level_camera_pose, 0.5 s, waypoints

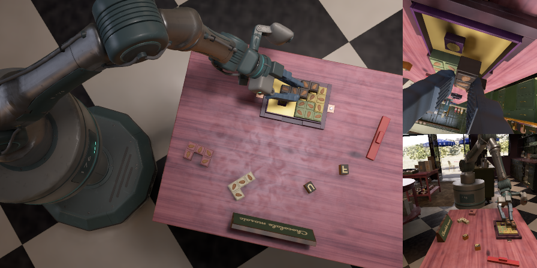R 249 1208 334, 77 62 -17, 22 0 98, 22. Base. Camera 1272, -1 99 17, 100 1 0
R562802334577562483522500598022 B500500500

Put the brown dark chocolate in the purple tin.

R563804334576563484521501598018
